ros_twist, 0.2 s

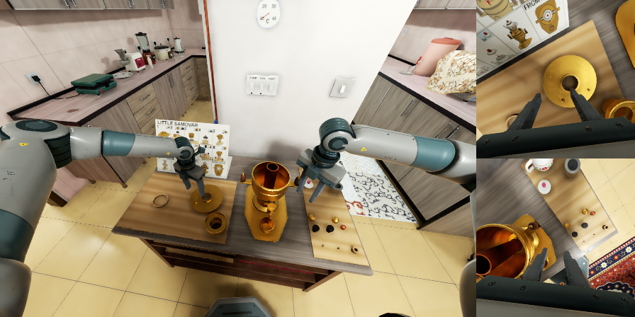R 470 -266 1018, 0 0 -100, -82 -57 0, 43. L 612 183 873, 0 0 -100, -51 -86 0, 74. Camera 139 -5 1513, 73 -3 -68, -4 -100 0

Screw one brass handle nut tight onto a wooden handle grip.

right_twist: {linear: {x: 0.011, y: -0.164, z: -0.186}, angular: {x: 0.03, y: 0.01, z: 0.97}}
right_gripper: {position: 0.043}
left_twist: {linear: {x: 0.000, y: 0.000, z: 0.000}, angular: {x: 0.00, y: 0.00, z: 0.00}}
left_gripper: {position: 0.074}
